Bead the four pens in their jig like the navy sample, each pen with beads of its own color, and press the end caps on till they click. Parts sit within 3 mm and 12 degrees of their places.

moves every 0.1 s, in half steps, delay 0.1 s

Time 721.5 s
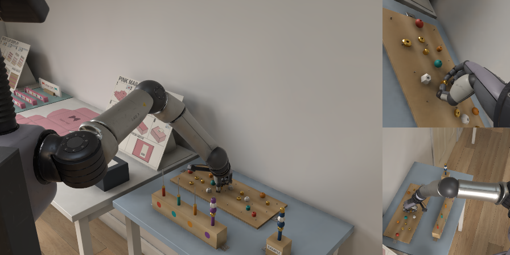C524 R523684536500600500538500592004t514526590i515547592m506537559r492534553e470583498

R484418416
R480416394e479414472
R477418384e479416468
R477422379e482422464
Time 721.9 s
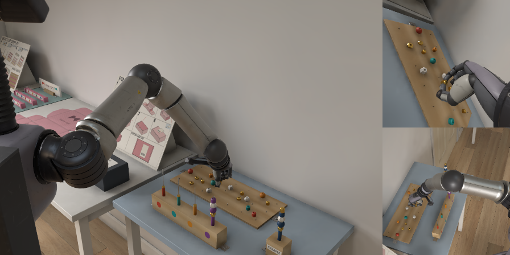C524 R521671523501600500538500592004t514526590i515547592m506537559r492534553e466570494

R478424377e486426460
R477428375e487432457
R476430373
R476434373
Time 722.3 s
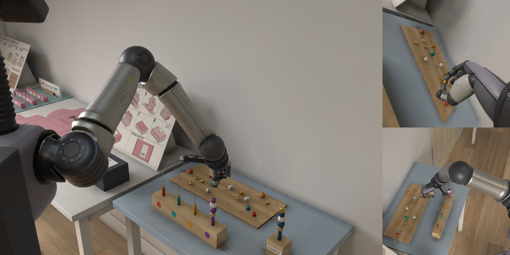C524 R518659503501600500538500592004t514526590i515547592m506537559r492534553e464558488

R475438376
R478448390
R481460409
R487476435
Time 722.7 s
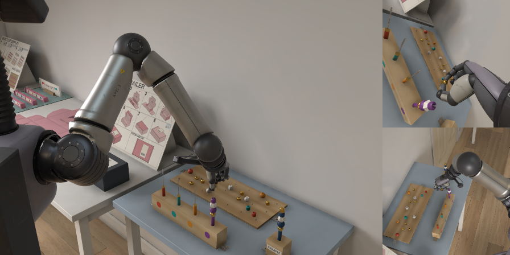C524 R515650484501600500538499592004t514526590i515547592m506537559r492534553e463550480

R492490457
R494496476
hold
hold
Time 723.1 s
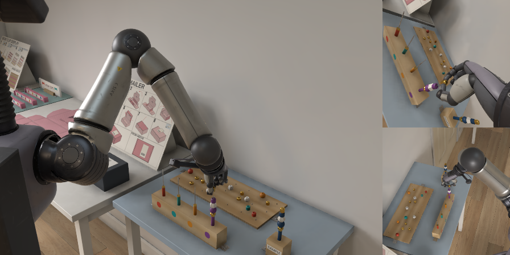C524 R513648477500600500538500592004t514526590i515547592m506537559r492534553e464549479

hold
hold
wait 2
R499512503
R500522504
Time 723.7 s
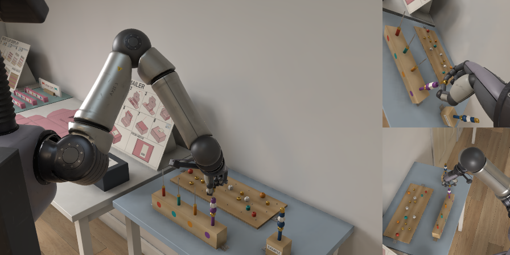C524 R513648477500600500538500592004t514526590i515547592m506537559r492534553e464549479

R500524504
R501518502
R498512501
R497508499
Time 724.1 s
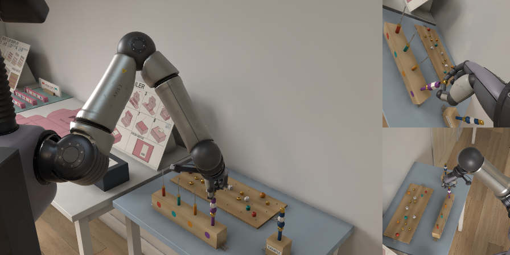C524 R514652477500600500538500592004t514526590i515547592m506537559r492534553e467551479

R497508499
R497506499
hold
hold
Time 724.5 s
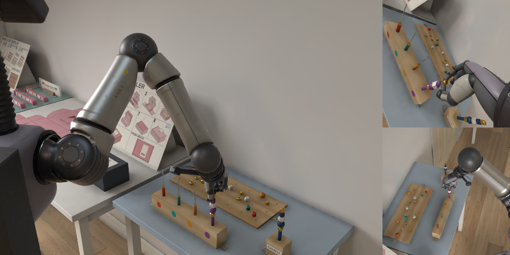C524 R514653477500600500538500592004t514526590i515547592m506537559r492534553e468552479

hold
hold
R498502501t500501500
Rt500501500i500499500
Rt500499500i500501500
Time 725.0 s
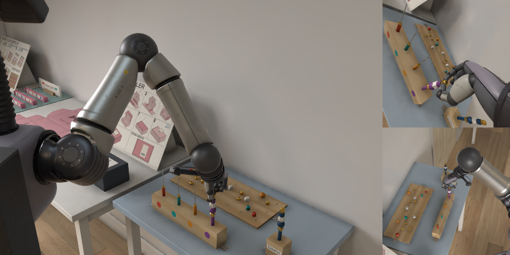C524 R514653477500600500538500592004t514526590i515547592m506537559r492534553e468552479

R497496499t500498500i500502500
R496480502t500496500i500504500
R496460509t499495500i499505500
R488446542500494500500t499492500i498511500m500500501r500500501
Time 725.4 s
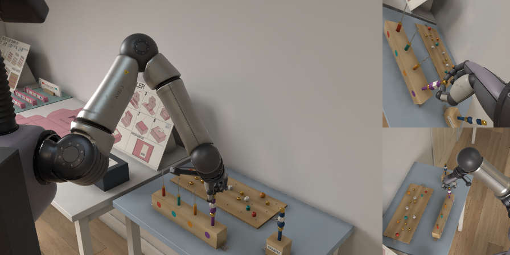C524 R513652477500600500538500592008t514523590i515551592m506537559r492534553e466551479

R480446580500486500500t500496500m500500502r500500502
R471468616500478500500
R469496633500476500500m500500502r500500502
R468522640500476500500
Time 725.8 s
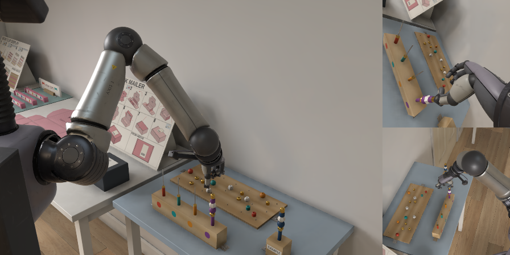C524 R511645490500600500531500595018t514518590i514560592m506537561r492534554e456549483

R469538642503476501500
R470548639503476501500
R470556636502476499500
R474562634502478499500
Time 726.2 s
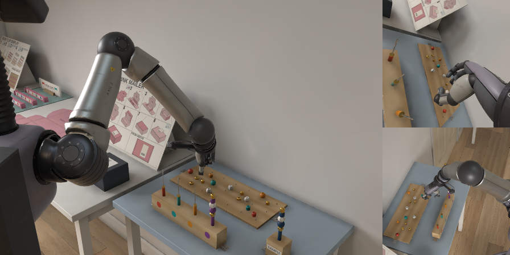C524 R506651513500600500518500598018t514518590i514561592m506537562r492534555e453556490

R476566633502480499500
R479572630500480500500e507580550
R482576628500482500500
R487580624502482499500
